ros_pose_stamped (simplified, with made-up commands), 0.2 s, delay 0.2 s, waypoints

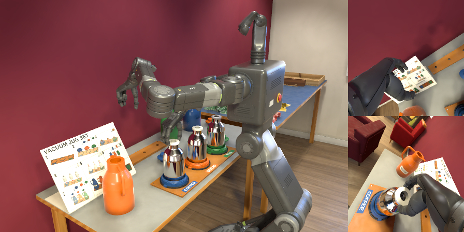R 290 256 230, 0 0 -100, 26 97 0, 53, tips 15 12 124, 24 79 126, 7 79 126, -10 42 57, -22 42 52. L 482 339 402, 1 -1 -100, -100 0 -1, 67, tips 15 -6 124, 24 -88 125, 6 -88 125, -10 -41 66, -22 -39 60. Base. Camera -487 1312 811, 56 -76 -33, -81 -58 -2
right_pose: {position: {x: 0.2897, y: 0.2561, z: 0.2296}, orientation: {x: 0.131, y: 0.991, z: 0.001, w: 0.000}}
right_gripper: {position: 0.0525}
right_thumb: {thumb_x: 0.0154, thumb_y: 0.0116, thumb_z: 0.1244}
right_index: {index_x: 0.0238, index_y: 0.0792, index_z: 0.1257}
right_middle: {middle_x: 0.0068, middle_y: 0.0790, middle_z: 0.1257}
right_ring: {ring_x: -0.0104, ring_y: 0.0420, ring_z: 0.0573}
right_little: {little_x: -0.0218, little_y: 0.0417, little_z: 0.0518}
left_pose: {position: {x: 0.4820, y: 0.3394, z: 0.4019}, orientation: {x: 0.707, y: -0.707, z: 0.004, w: 0.000}}
left_gripper: {position: 0.0668}
left_thumb: {thumb_x: 0.0148, thumb_y: -0.0058, thumb_z: 0.1244}
left_index: {index_x: 0.0242, index_y: -0.0877, index_z: 0.1251}
left_middle: {middle_x: 0.0065, middle_y: -0.0876, middle_z: 0.1254}
left_ring: {ring_x: -0.0098, ring_y: -0.0405, ring_z: 0.0662}
left_little: {little_x: -0.0215, little_y: -0.0388, little_z: 0.0598}
base: {forward: 0.0000, left: 0.0000, turn_left: 0.000}

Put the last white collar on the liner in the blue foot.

right_pose: {position: {x: 0.2893, y: 0.2562, z: 0.2276}, orientation: {x: 0.132, y: 0.991, z: -0.004, w: -0.001}}
right_gripper: {position: 0.0597}
right_thumb: {thumb_x: 0.0153, thumb_y: 0.0076, thumb_z: 0.1243}
right_index: {index_x: 0.0238, index_y: 0.0824, index_z: 0.1257}
right_middle: {middle_x: 0.0068, middle_y: 0.0822, middle_z: 0.1257}
right_ring: {ring_x: -0.0106, ring_y: 0.0422, ring_z: 0.0571}
right_little: {little_x: -0.0214, little_y: 0.0417, little_z: 0.0517}
left_pose: {position: {x: 0.4821, y: 0.3389, z: 0.4020}, orientation: {x: 0.707, y: -0.707, z: 0.004, w: 0.000}}
left_gripper: {position: 0.0677}
left_thumb: {thumb_x: 0.0149, thumb_y: -0.0051, thumb_z: 0.1244}
left_index: {index_x: 0.0242, index_y: -0.0879, index_z: 0.1251}
left_ring: {ring_x: -0.0098, ring_y: -0.0406, ring_z: 0.0654}
left_little: {little_x: -0.0214, little_y: -0.0388, little_z: 0.0598}
base: {forward: -0.0001, left: 0.0008, turn_left: 0.000}
